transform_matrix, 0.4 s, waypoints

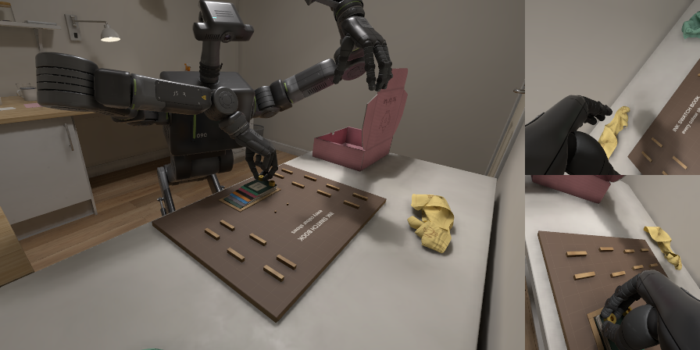R 410 43 805, 0 1 -100, 47 88 1, 4, tips 14 38 124, 23 53 124, 4 61 126, -10 43 56, -22 42 51. L 541 209 1068, 0 0 -100, -100 0 0, 96, tips 15 12 123, 21 -106 124, 4 -106 125, -13 -107 122, -28 -104 102. Camera 1016 -289 1121, -79 44 -42, 47 88 4
right matrix: -0.880 0.474 0.000 0.410 0.474 0.880 0.008 0.043 0.004 0.007 -1.000 0.805; gripper: 0.004; thumb: 0.014 0.038 0.124; index: 0.023 0.053 0.124; middle: 0.004 0.061 0.126; ring: -0.010 0.043 0.056; little: -0.022 0.042 0.051
left matrix: 0.001 -1.000 -0.002 0.541 -1.000 -0.001 -0.002 0.209 0.002 0.002 -1.000 1.068; gripper: 0.096; thumb: 0.015 0.012 0.123; index: 0.021 -0.106 0.124; middle: 0.004 -0.106 0.125; ring: -0.013 -0.107 0.122; little: -0.028 -0.104 0.102

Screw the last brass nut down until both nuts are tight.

right matrix: -0.996 0.093 -0.001 0.415 0.093 0.996 -0.001 0.043 0.001 -0.001 -1.000 0.804; gripper: 0.008; thumb: 0.014 0.035 0.124; index: 0.023 0.056 0.125; middle: 0.004 0.063 0.126; ring: -0.010 0.044 0.056; little: -0.021 0.041 0.051
left matrix: 0.001 -1.000 -0.002 0.541 -1.000 -0.001 -0.001 0.209 0.001 0.002 -1.000 1.067
